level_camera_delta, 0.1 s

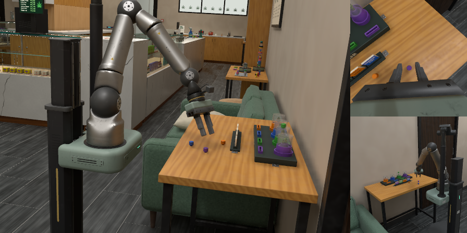R 146 405 1372, 34 87 -36, -72 0 -69, 35. Base. Camera 488, 1 25 97, 100 -6 0

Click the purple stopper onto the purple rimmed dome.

R500504500 B500500500
